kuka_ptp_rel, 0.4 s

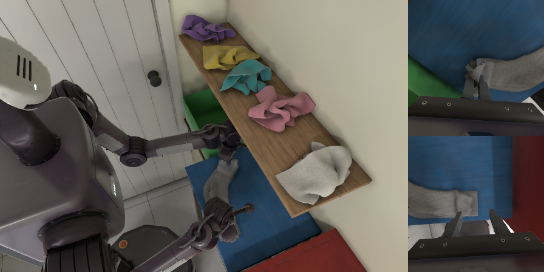R joints -11 0 -8 119 -22 -98 29, 408 -148 892, 18 0 -98, 0 -100 0, 56. L joints 19 -4 -13 79 4 -98 -42, 540 120 853, 0 0 -100, -79 -62 0, 8. Torso joints 805. Base. Camera 261 -399 1800, 19 58 -79, 93 -37 -5

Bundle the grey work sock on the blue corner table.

L: PTP_REL {A1 -2.51, A2 0.42, A3 -2.92, A4 6.89, A5 2.33, A6 -4.17, A7 4.38}
L: GRIP(7.3)
